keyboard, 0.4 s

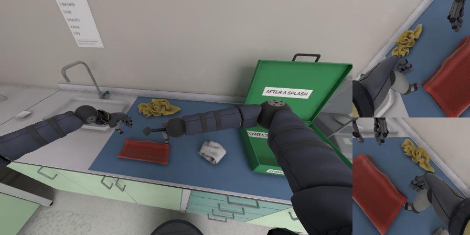R -55 498 377, -9 100 0, -21 -2 98, 46, tips 15 16 124, 21 77 125, 4 77 126, -13 78 122, -27 80 109. L -277 488 430, 3 100 3, -42 4 -90, 37, tips 15 -21 124, 21 -73 125, 4 -74 125, -12 -73 121, -28 -75 109. Base. Head -6 43. Camera 1477, 0 68 73, 100 0 0

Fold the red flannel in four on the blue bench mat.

R> a4 r7 s20 i3 q29 l1 z12 thumb 0 -6 0 index 0 6 0 middle 0 6 0 ring 0 7 0 little 0 7 0 L> a24 r34 w44 i11 e20 j10 x11 thumb -1 0 1 index 1 2 0 middle 0 2 0 ring 0 2 0 little 0 2 0
